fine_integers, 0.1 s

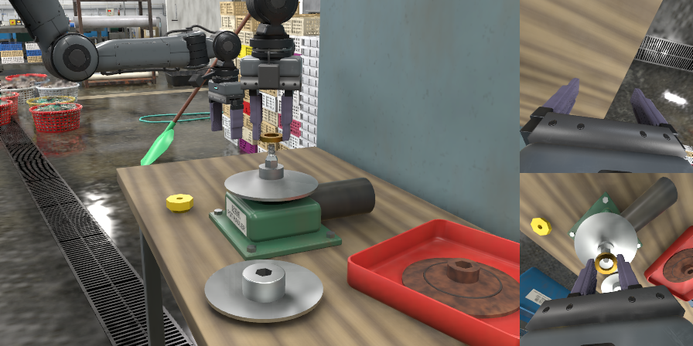R 393 -198 179, 0 0 -100, 77 -64 0, 38. L 540 240 80, 0 0 -100, 0 100 0, 94. Camera -78 -931 380, 50 81 -30, 85 -52 0
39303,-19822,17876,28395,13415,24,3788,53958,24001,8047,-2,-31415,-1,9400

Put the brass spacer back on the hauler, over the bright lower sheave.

39351,-19736,16676,28394,13413,30,2790,53963,23996,8052,2,-31416,0,9400
